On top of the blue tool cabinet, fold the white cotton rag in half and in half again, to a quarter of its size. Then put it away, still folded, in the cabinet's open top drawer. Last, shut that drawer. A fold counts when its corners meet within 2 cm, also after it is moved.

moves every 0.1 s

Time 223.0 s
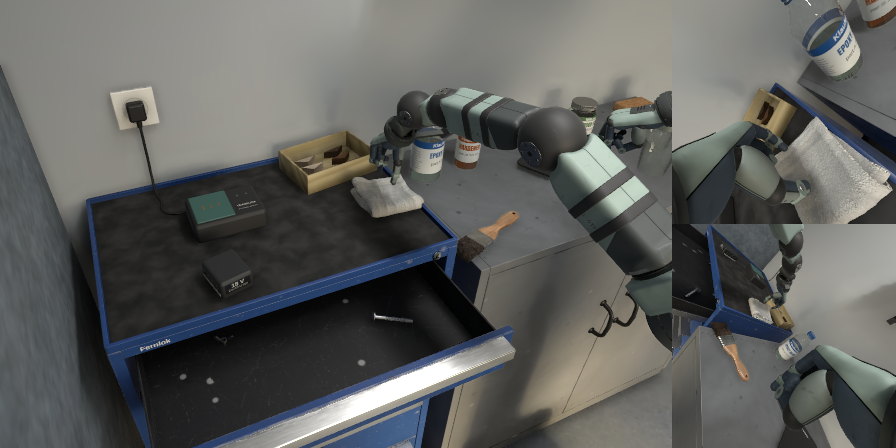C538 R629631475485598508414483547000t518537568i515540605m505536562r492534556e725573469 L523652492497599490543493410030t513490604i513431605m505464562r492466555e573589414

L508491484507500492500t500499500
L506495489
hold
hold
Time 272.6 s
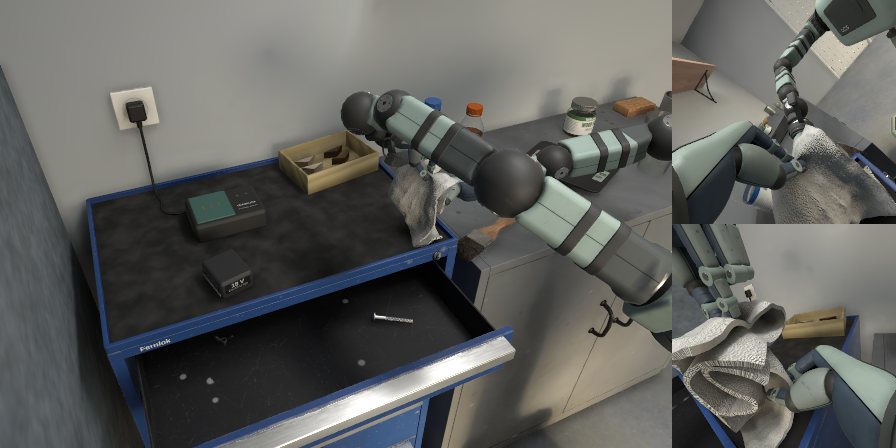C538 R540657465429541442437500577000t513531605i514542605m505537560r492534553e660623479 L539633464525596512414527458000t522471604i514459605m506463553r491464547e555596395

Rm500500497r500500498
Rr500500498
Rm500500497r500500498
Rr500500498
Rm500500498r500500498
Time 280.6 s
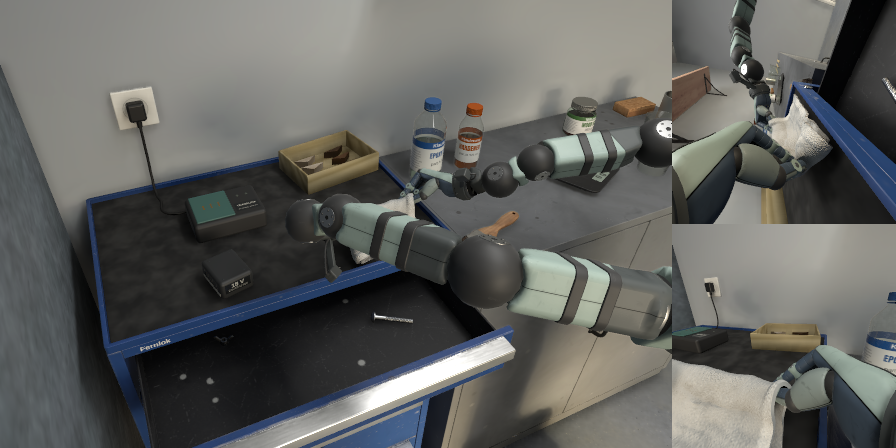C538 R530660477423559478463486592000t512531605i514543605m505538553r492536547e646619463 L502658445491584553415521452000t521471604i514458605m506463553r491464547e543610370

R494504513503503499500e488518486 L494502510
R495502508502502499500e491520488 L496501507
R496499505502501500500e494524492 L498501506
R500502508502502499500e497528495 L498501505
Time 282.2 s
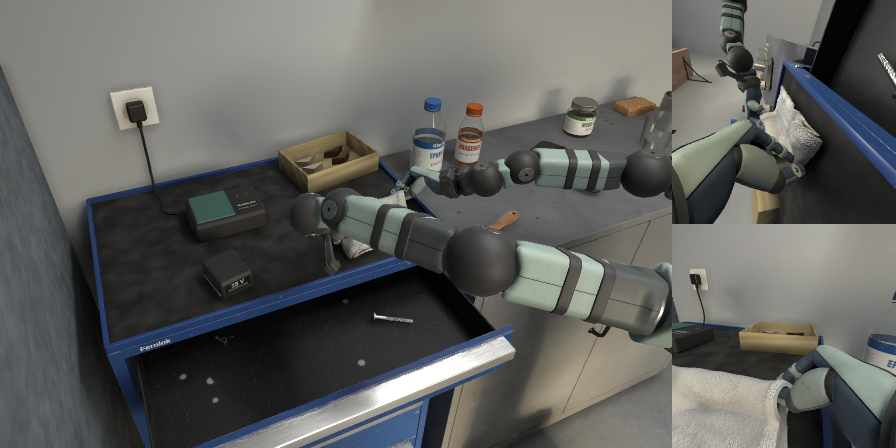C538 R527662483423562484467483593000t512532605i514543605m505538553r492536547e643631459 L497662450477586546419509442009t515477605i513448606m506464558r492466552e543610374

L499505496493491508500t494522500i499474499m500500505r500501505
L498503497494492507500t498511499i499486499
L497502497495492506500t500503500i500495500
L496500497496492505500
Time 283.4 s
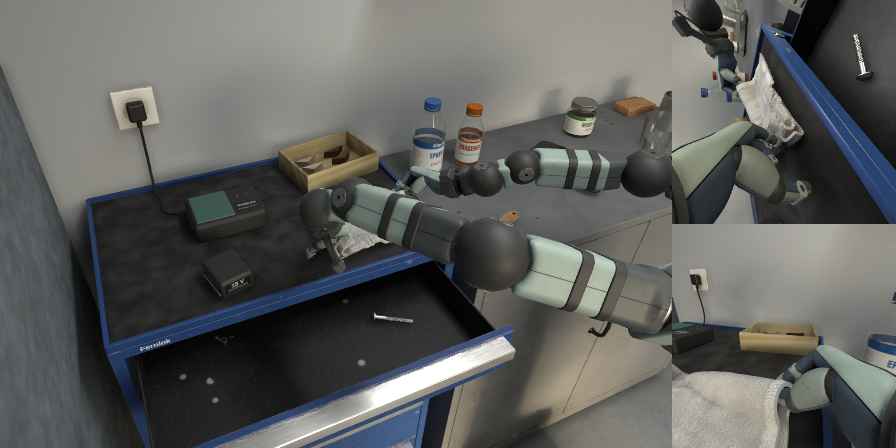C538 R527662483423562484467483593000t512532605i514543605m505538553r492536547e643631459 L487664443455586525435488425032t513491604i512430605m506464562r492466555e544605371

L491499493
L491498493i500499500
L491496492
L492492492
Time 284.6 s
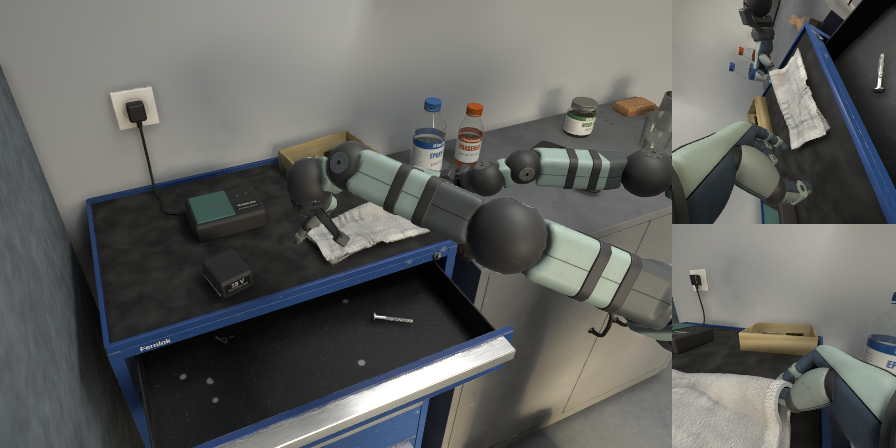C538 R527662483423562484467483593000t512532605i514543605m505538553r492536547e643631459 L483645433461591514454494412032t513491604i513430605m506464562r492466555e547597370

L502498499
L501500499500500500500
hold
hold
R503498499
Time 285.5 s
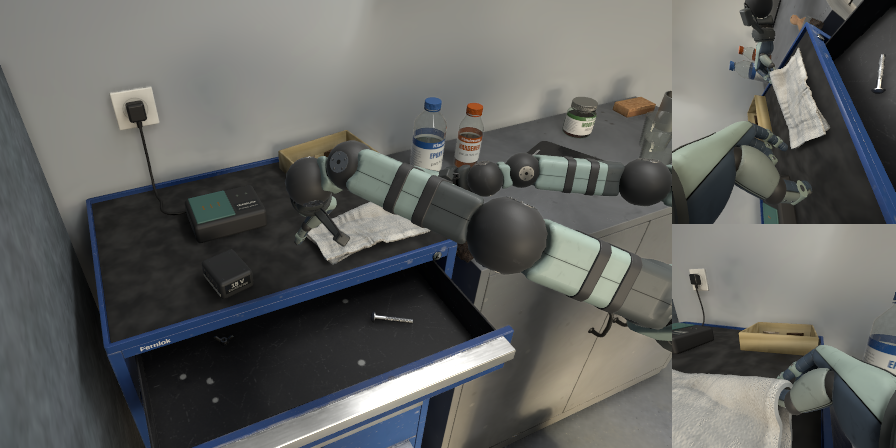C538 R526662484423562484467483593000t512531604i514544605m505537556r492535551e643636459 L482645433461591514454494412032t513491604i513430605m506464562r492466555e547597370

R504499502t500486501i498519500m500500506r500499505
R505498503t500491501i499510500m500499503
R507498504t500497500i500502500m500500502
R509497505
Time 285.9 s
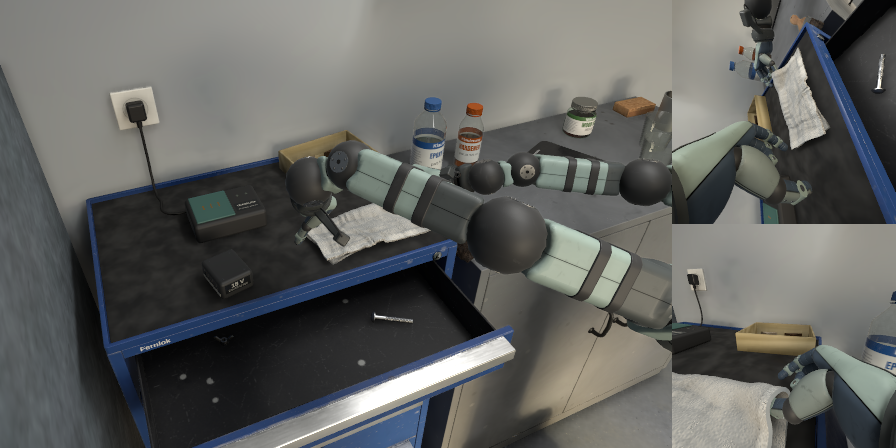C538 R527662486423562484467483593018t512518605i513561605m505536562r492534556e644637460 L483645433461591514454494412032t513491604i513430605m506464562r492466555e547596370

R511496506
R514495506
R516493503500500499500
R517490498500499498500
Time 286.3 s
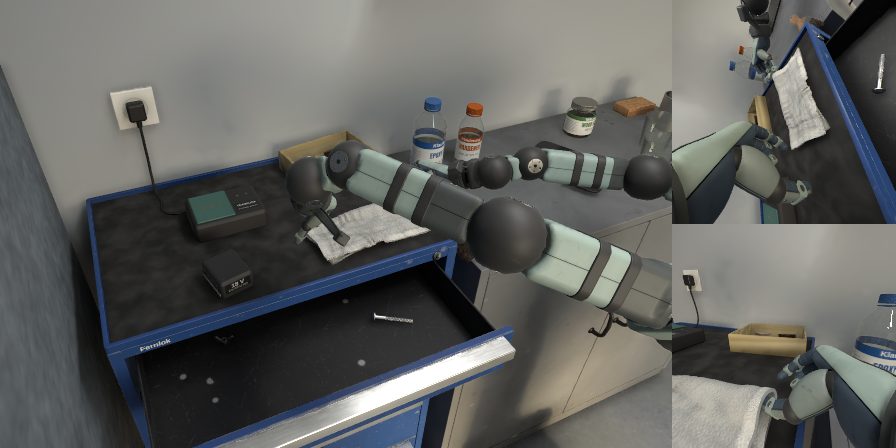C538 R532660488424562484467483593017t512519604i513560605m505536562r492534556e649638467 L483645433461591514454494412032t513491604i513430605m506464562r492466555e547596370

R516488489499497495500
R516488482499495493500
R514488475499495491500
R512489472499494490500
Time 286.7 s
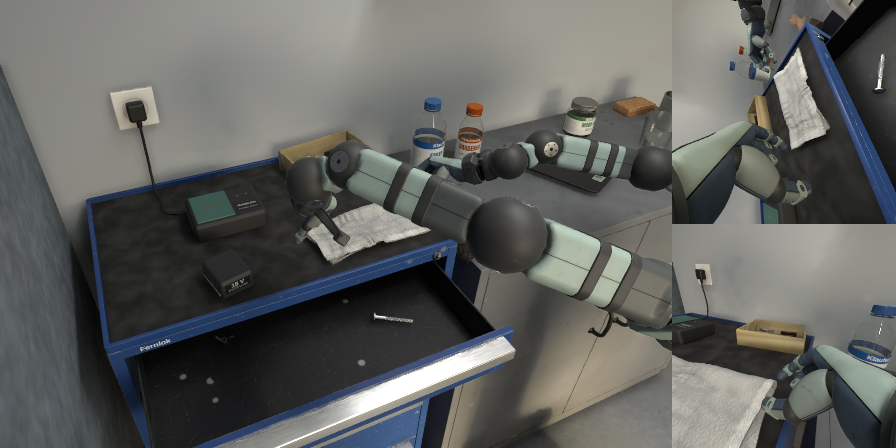C538 R539656481431569479460488591017t512519604i513560605m505536562r492534556e653636471 L483645433461591514454494412032t513491604i513430605m506464562r492466555e547597370

R509494471499494491500
R506499472498495492500e490497489
R503504474498496493500
R502508475499496493500
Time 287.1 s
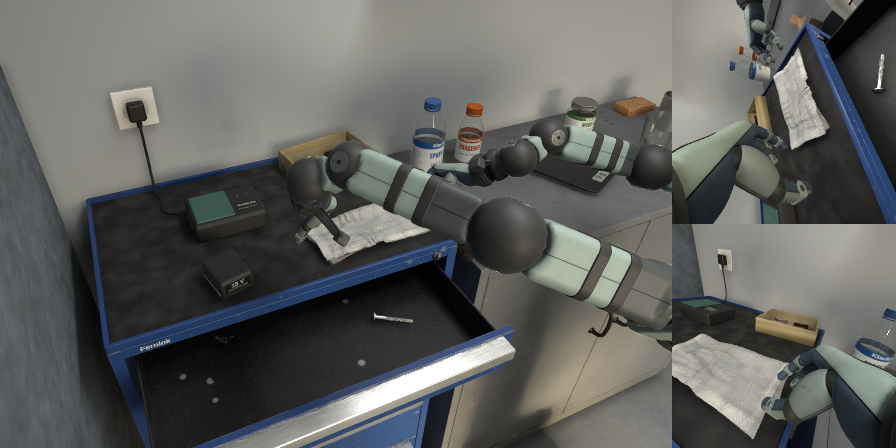C538 R541656469442577473452495588017t512519604i513560605m505536562r492534556e649634468 L483645433461591514454494412032t513491604i513430605m506464562r492466555e547597370

R502509476500497494500
R502508477500497494500
R501505486
R501501495
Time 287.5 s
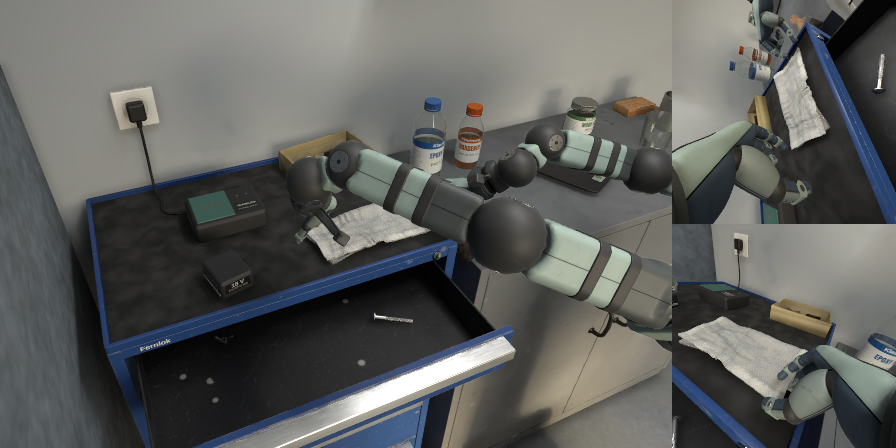C538 R541659461449581470448499586017t512519604i513560605m505536562r492534556e646633463 L483645433461591514454494412032t513491604i513430605m506464562r492466555e547597370

hold
hold
R502507496502500496500
R501515492504500493500
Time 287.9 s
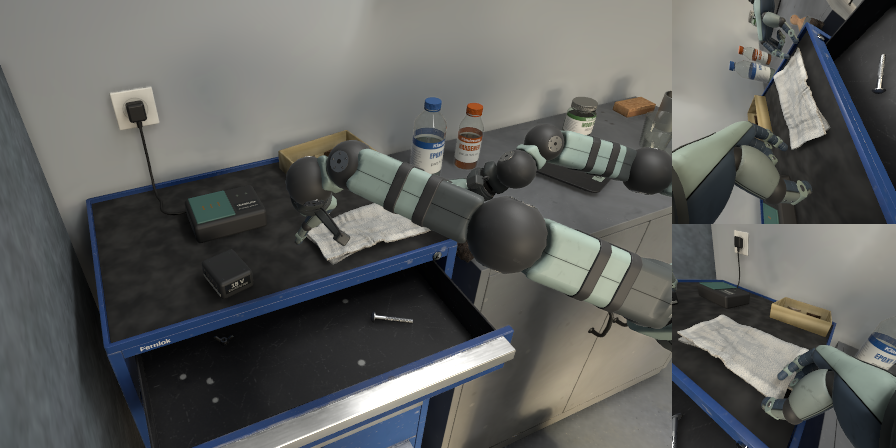C538 R541661460451582471449500586017t512519604i513560605m505536562r492534556e645633462 L483645433461591514454493412032t513491604i513430605m506464562r492466555e547597370

R501517492504500494500
R501515496502500496500
R502509499
hold
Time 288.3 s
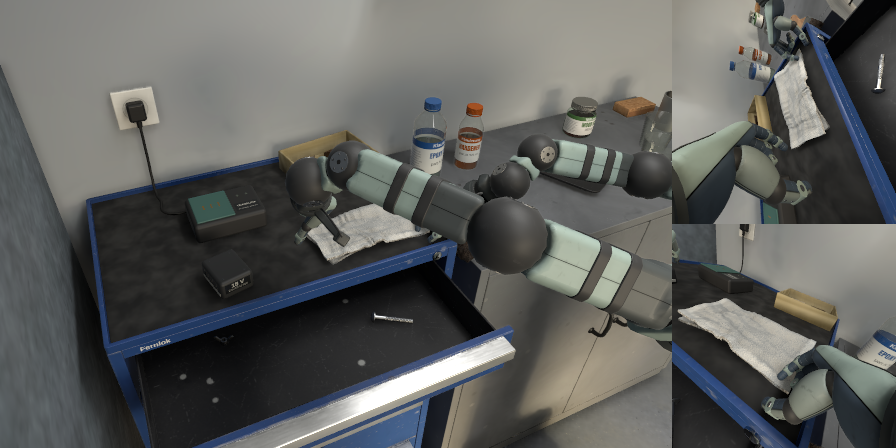C538 R541666458456586474449499586017t513519604i513560605m505536562r492534556e643632459 L483645433461591514454494412032t513491604i513430605m506464562r492466555e547597370

Ri499500500
hold
R502503500t499500500
R502500500501500500500i498500500
R501496502502501500500e497491498
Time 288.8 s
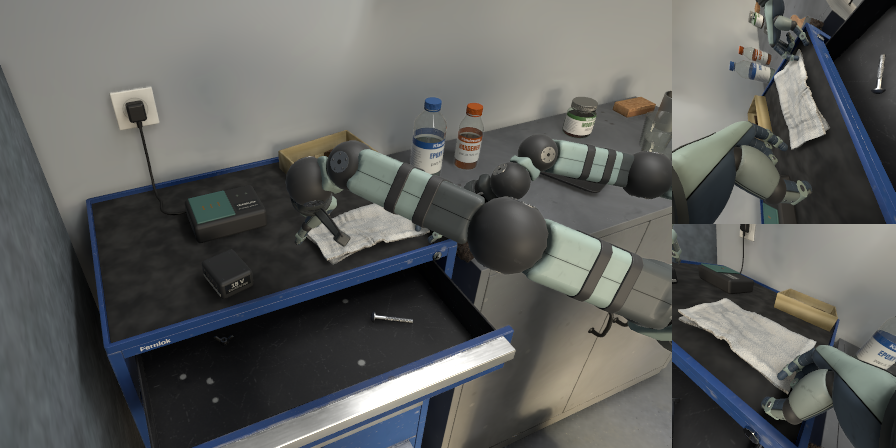C538 R541666458456586475448499586017t513519604i513560605m505536562r492534556e643632459 L483645433461591514454494412032t513491604i513430605m506464562r492466555e547597370

R500496503502502501500t500501500e497490498
R500498503503502502500e499495498
R501502502503502502500
R501505502i501500500
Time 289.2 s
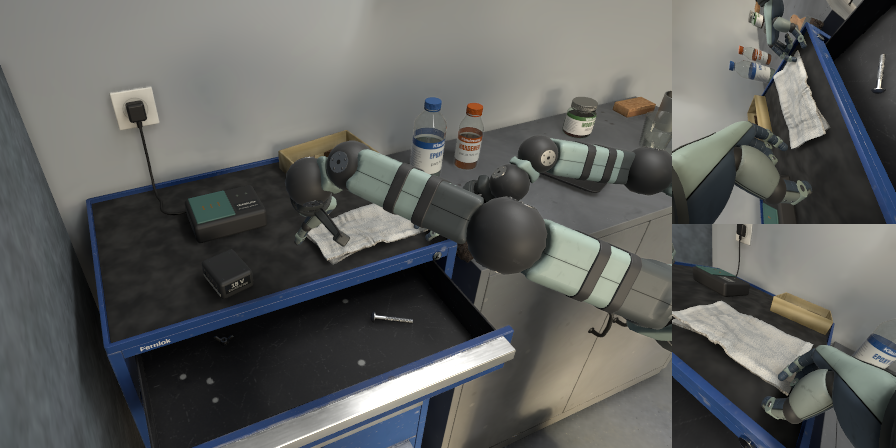C538 R540666459454586480451494587016t513519604i512560605m505536562r492534556e643630459 L483645433461591514454494412032t513491604i513430605m506464562r492466555e547597370

R502505501
Rt499500500
hold
Rt498499500
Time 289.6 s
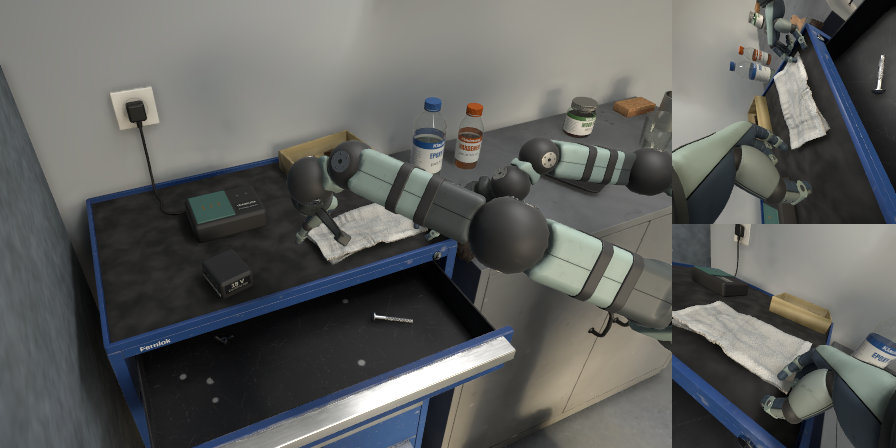C538 R540666460453586480451494587016t514519604i513559605m505537562r492534556e643630459 L483645433461591514454494412032t513491604i513430605m506464562r492466555e547597370

Rt498501500i500499500
R500503502t498504500i499496500
R499502503
R498502503i500496500e498507496
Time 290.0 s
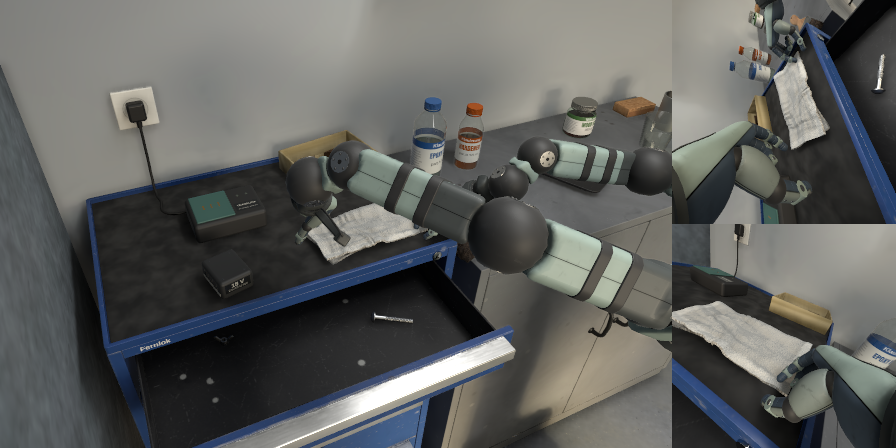C538 R539666460454586480451494587013t514521604i512556605m505536562r492534556e643630459 L483645433461591514454494412032t513491604i513430605m506464562r492466555e547597370

R499502504t498504500i500495500e499514498
R501502504t499504500e500512498
R502503504i500496500
R502503504t498505500i500496500
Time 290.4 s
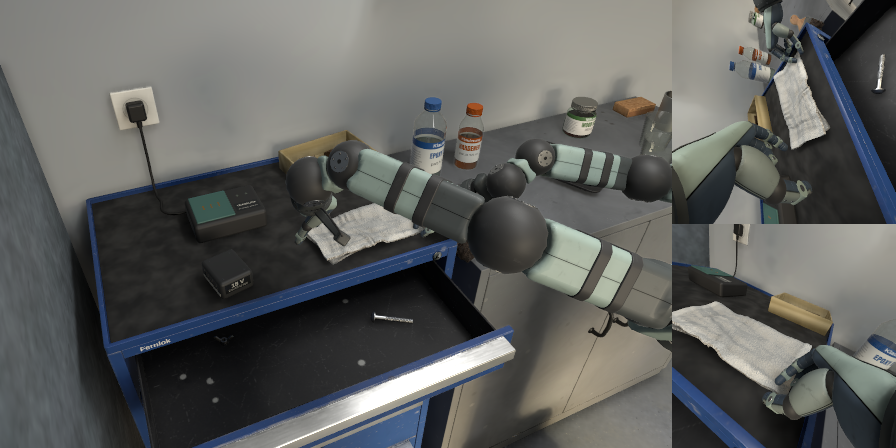C538 R539666462453586480451494587008t515524605i513551605m505537562r492534556e643634459 L483645433461591514454494412032t513491604i513430605m506464562r492466555e547597370

R501502504t498505500i500496500
R501501503t498505500i501496500
R502500502t498506500i501496501
R502499501t498506499i500496500
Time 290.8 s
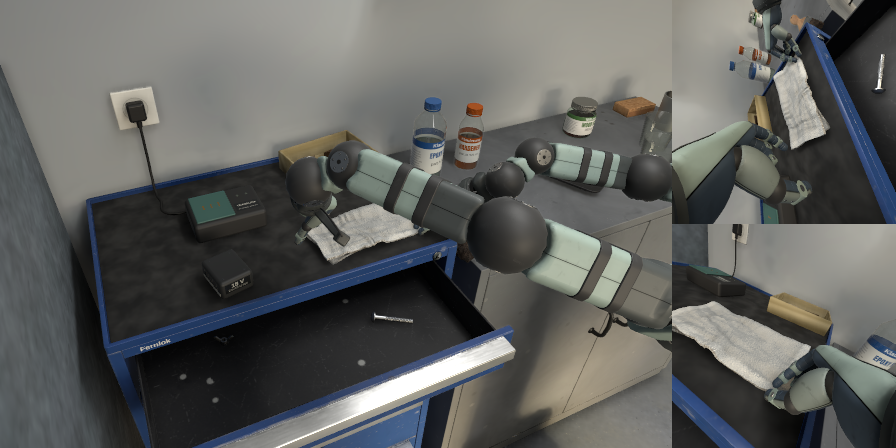C538 R539666463454586480451494587000t514529605i514545606m505537562r492534556e643634459 L483645433461591514454494412032t513491604i513430605m506464562r492466555e547597370

R502498500t498506499i500495499e498495498
R502499499500500501500t499506500i501494499e499495499
R503499499i501495499e500498500
Rt500506500i501496499
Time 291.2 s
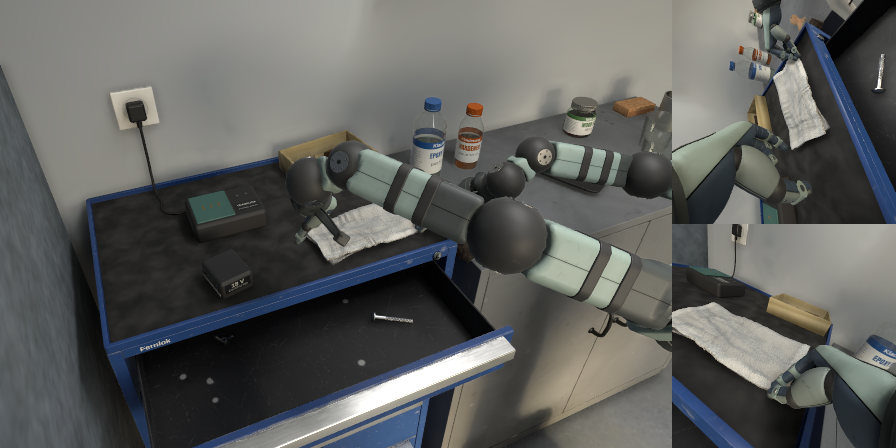C538 R539666463453586480451494587000t512533606i515542605m505537562r492534556e643632459 L483645433461591514454494412032t513491604i513430605m506464562r492466555e547597370

Rt500508499
Rt502514495i502489496m500500499r500500499
Rt503523490i504480490m500500497r500500497
R504496499499500502500t503518491i502482491r500500498 L506498503500496498500t500496500i500503500
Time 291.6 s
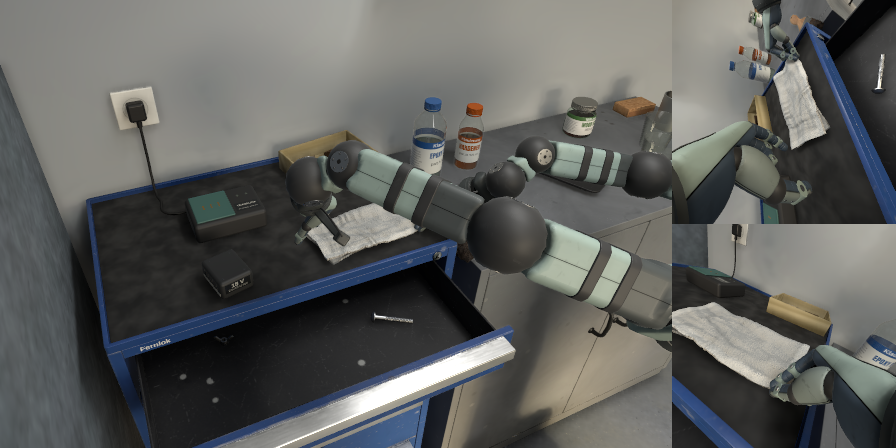C538 R539666463453586480451494587000t510537605i516541605m505537560r492534554e643632459 L483645433461591513454494411032t513491604i513431605m506464562r492466555e547597370

R508489499498500505500t502503497i499495497m500500499 L514496507501490496500t500495500i500507500
R516483501497499506500t504486500i498515501m500500502r500500502 L519494511502486494500t500495500i500505500
R524479502498497506500t504483501i498520501m500500503 L521494511502485494500t500496500i500505500e498503491
R530477504500495505500i498518501 L522496512501484494500t500496500i500505500
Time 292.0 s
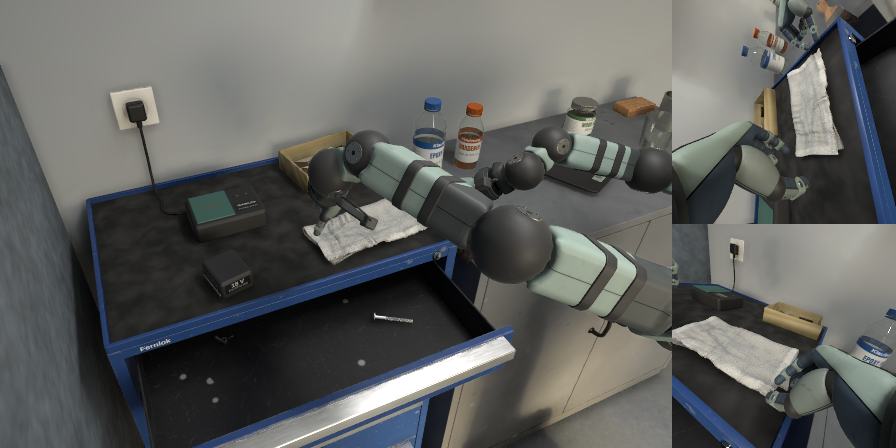C538 R546658464446581476449492586009t512524605i513554605m505537562r492534555e649635467 L490644438467594508473499404023t513485604i513437605m506464562r492466555e547596365

R535475505501493503500t501491500 L523498512501484493500t500496500
R539475505503492501500 L525498514502485493500t500499500i500501500
R541476505505491500500e525491522 L528500514502484493500t500494499i500506499r500500499
R543477505507490498500e529477525 L530502515502483493500t500499500i500501500r500499500
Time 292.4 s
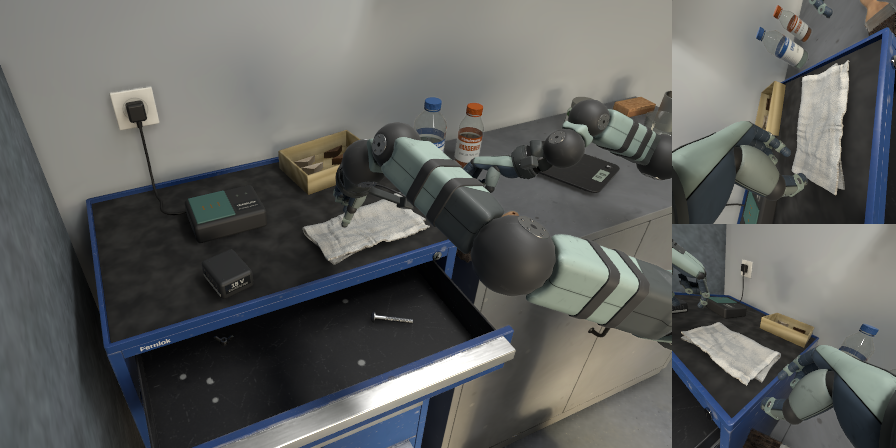C538 R562648466448581474439486578018t513518604i513561606m505537563r492534555e661634479 L501644444476597503498503400015t513481604i513442605m506464562r492466555e547597361

R544480505510489496500e532467525 L530502516502484493500t500498500i500502500r500499500
R544482505511489495500e535463521 L530503516502484493500t500501500i500498500r500500501
R545483505512489494500e538460517 L530503516502483493500
R545484505512488494500e541459513 L530504516502484493500
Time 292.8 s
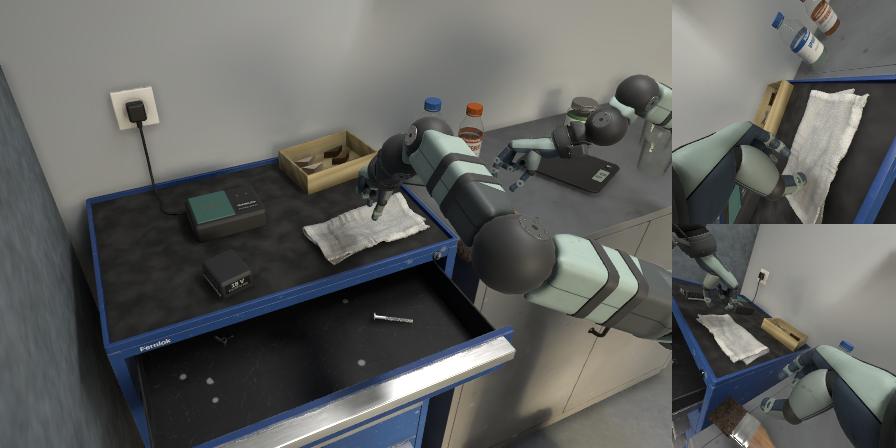C538 R582641469458589482426479564018t513518604i513561606m505537563r492534555e676619488 L514645451485599502523505403016t513481604i513441605m506464562r492466556e547597362

R545484504512488494500e543460508 L529506516502485493500
R545486505512489495500e545465504 L528509515502486494500
R544488505512489496500 L526511513501489495500
R544490506513488496500 L523515512501491495500
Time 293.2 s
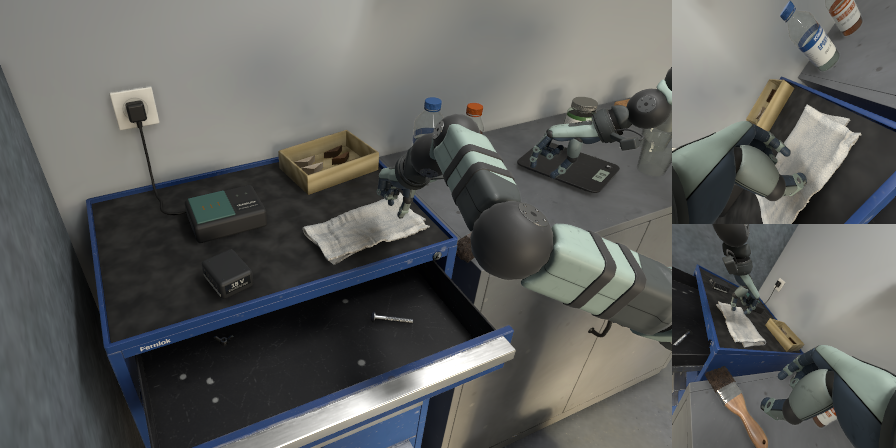C538 R601636472467594493415474546018t513518604i513561606m505537563r492534555e696605491 L525650458493600502541505409017t513481604i513441605m506464562r492466556e547596367

R544493507513488497500 L522517512501492496500
R542494508513489498500 L522518512501493497500
R543495507513489499500 L522519512501493497500
R534496505510491499500 L517514508500495498500
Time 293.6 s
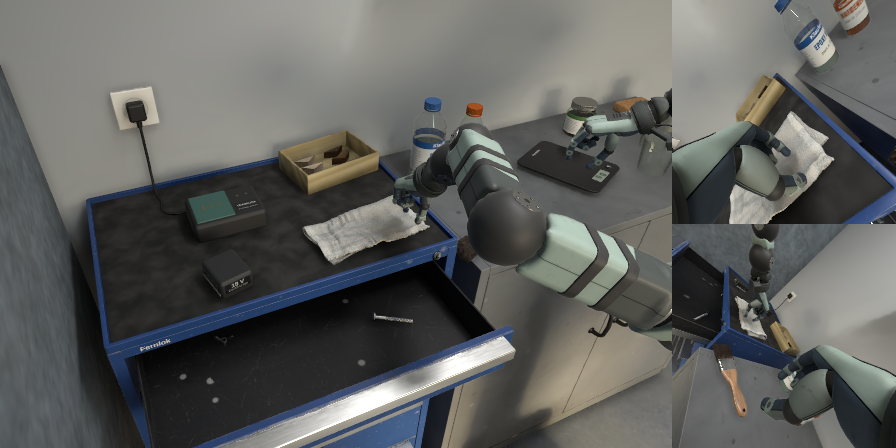C538 R619634476469595506409469526018t513518604i513561606m505537563r492534555e716605491 L534658463498600503551503414017t513481604i513441605m506464562r492466556e548597373

R517498502 L509506504
R503499500501499500500
hold
hold
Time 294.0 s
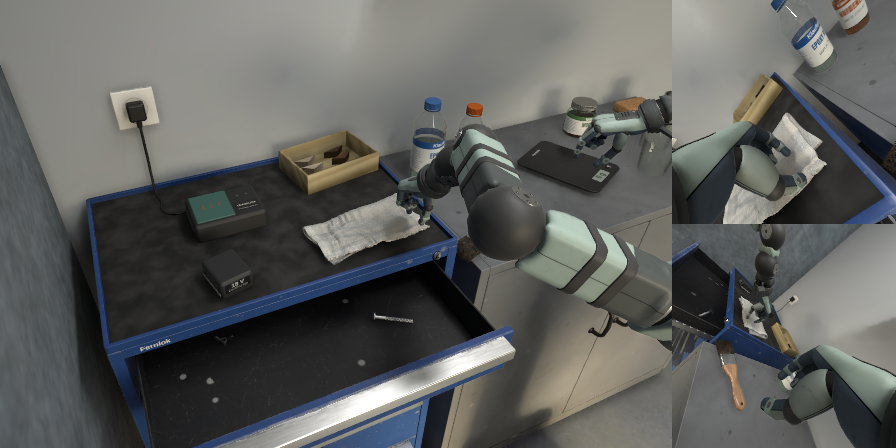C538 R621634476469595507408468523018t513518604i513561606m505537563r492534555e720606491 L535659464498600503551503414017t513481604i513441605m506464562r492466556e548596375

R501499499
hold
hold
L501499498
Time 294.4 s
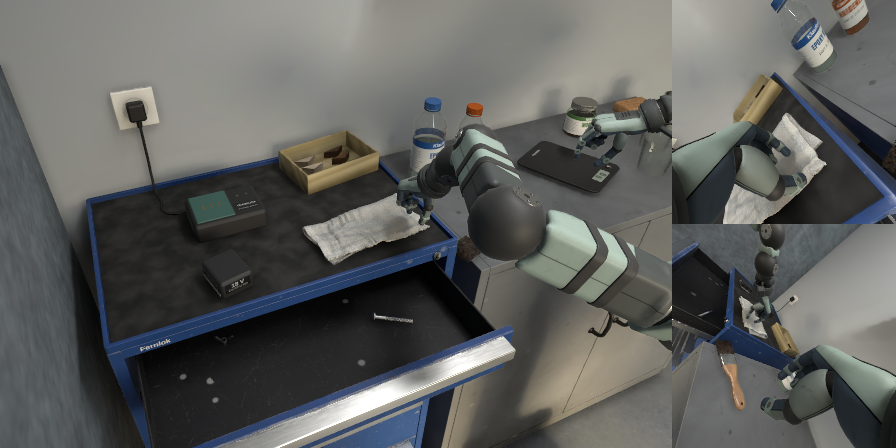C538 R621633476469595507408468523018t513518604i513561606m505537563r492534555e720606491 L535659464498600503551503414017t513481604i513441605m506464562r492466556e548596375

hold
hold
hold
L497503495
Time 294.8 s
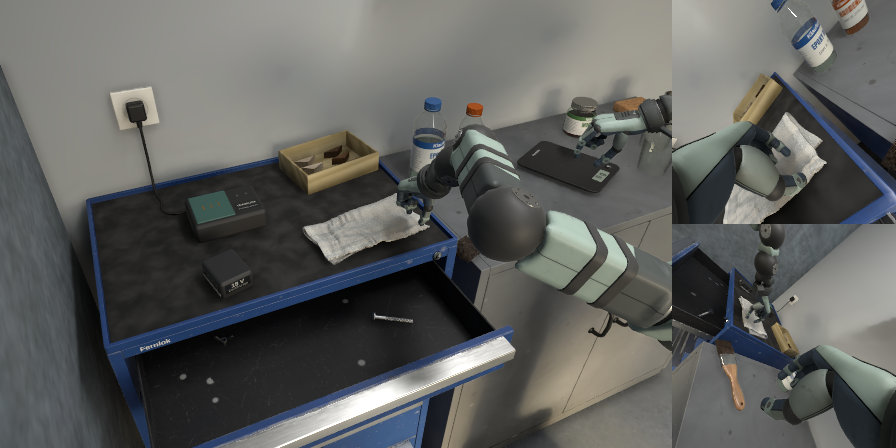C538 R621634476469595507408468523018t513518604i513561606m505537563r492534555e720606491 L535659464498600503551503414017t513481604i513441605m506464562r492466556e548597374

L493507490
L493510490
L495512493
L498513497
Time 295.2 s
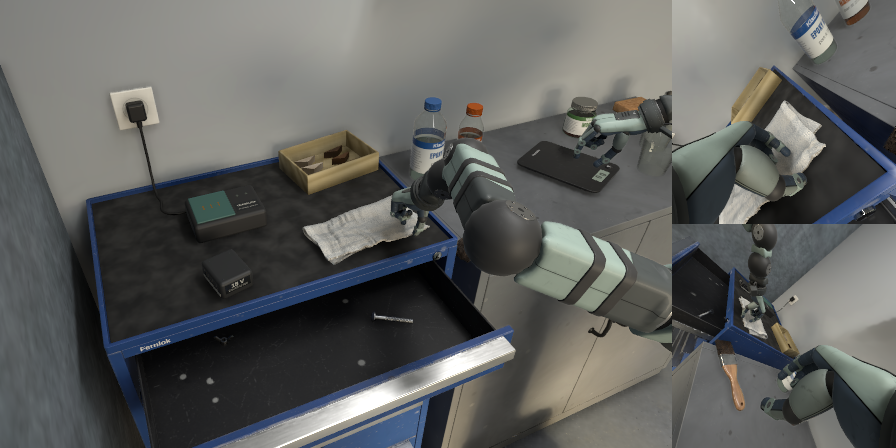C538 R621633476469595507408468523018t513518604i513561606m505537563r492534555e720606491 L532664460498600503551503414017t513481604i513441605m506464562r492466556e546599371

L501512499
hold
L501502499
Li500499501
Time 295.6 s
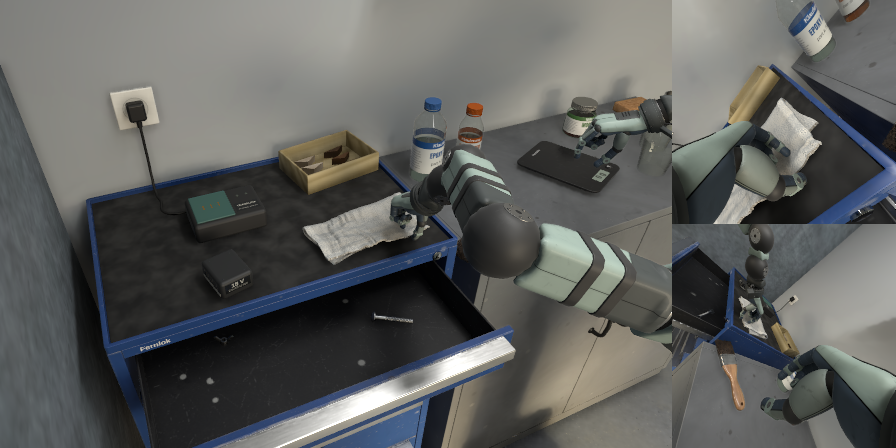C538 R621633476469595507408468523018t513518604i513561606m505537563r492534555e720606491 L532666460498600503551504414016t513481604i513441605m506464562r492466556e546600371

hold
Lt500499500
L501502500t500496500i500503500
L500502501i500505500
L499502502t500496500i500505500
L499502502i500505500
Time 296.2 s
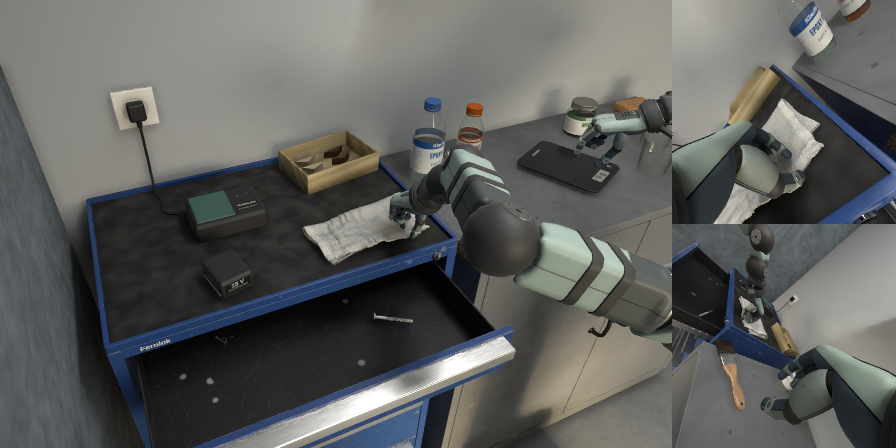C538 R621634476469595507408468523018t513518604i513561606m505537563r492534555e720606491 L531666461498600503551504414011t513478604i513446605m506464562r492466556e546600372

L500502501t499497500i500505500
L500502501i500504500
L499502501t500497500i501505500
L499502502t500497500i501505500
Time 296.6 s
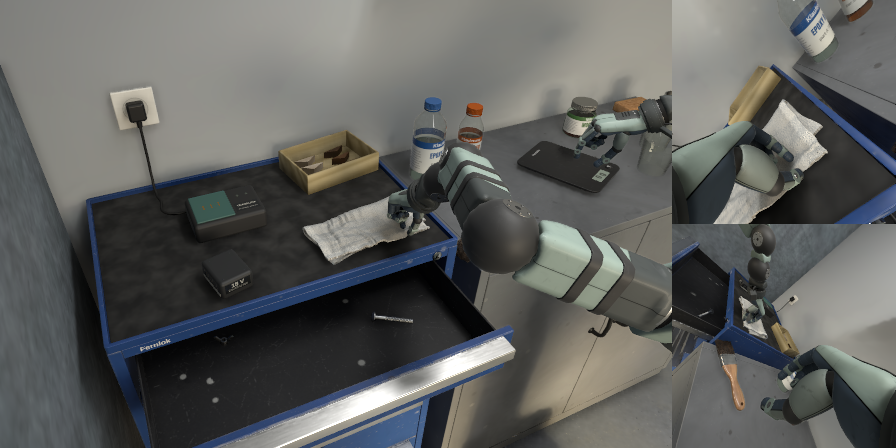C538 R621633476469595507408468523018t513518604i513561606m505537563r492534555e720606491 L531666462498600503551504414005t512475604i513451605m506464562r492466556e546600373

L500502502t500497500i500505500
L500502501t500496500i500504500
L501502500500500500500i501504499
Lt500496500i501504499
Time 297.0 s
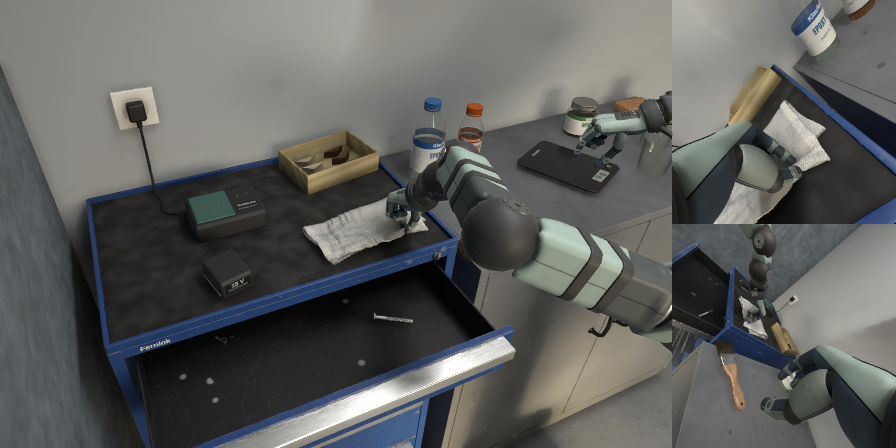C538 R621633476469595507408468523018t513518604i513561606m505537563r492534555e720606491 L530666463498600503552504414000t512472604i514456605m506464562r492466556e546600374

Lt500495500
hold
L501502500t500494500i500501500
L501499501t501496499
